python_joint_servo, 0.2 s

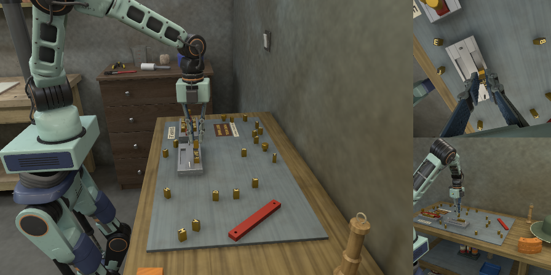R joints 58 36 65 110 -39 59 -57, 471 -60 98, 0 -1 -100, 99 -14 0, 15. Torso joints 415. Base. Camera 460 -930 517, 5 90 -44, 100 -7 -3
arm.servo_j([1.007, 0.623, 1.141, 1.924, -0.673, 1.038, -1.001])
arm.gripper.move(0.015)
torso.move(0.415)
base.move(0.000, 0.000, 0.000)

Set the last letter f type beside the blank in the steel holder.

arm.servo_j([0.990, 0.640, 1.162, 1.944, -0.693, 1.032, -1.072])
arm.gripper.move(0.009)
